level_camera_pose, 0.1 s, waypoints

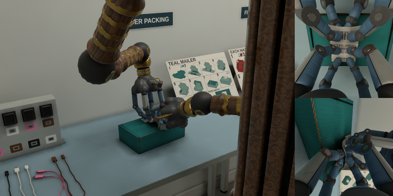R 33 487 1098, -50 50 71, 37 -62 69, 7, tips 0 -6 177, 21 -3 177, -2 20 176, -10 3 179. L -5 494 1155, 12 98 -16, -18 -14 -97, 27, tips 0 24 179, 24 0 179, 1 -22 178, -22 1 178. Base. Camera 590, -1 34 94, 100 4 0
R508622524450550571537438569007t500500500i500500500m500500500r500500500 L499624539512598484482486403027t500500500i500500500m500500500r500500500 B500500500

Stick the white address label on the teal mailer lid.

R511622520450550571537439570000t500509494i503505500m504503500r519497488 L499625539512598484482486403039m494490505r488493505 B499500500
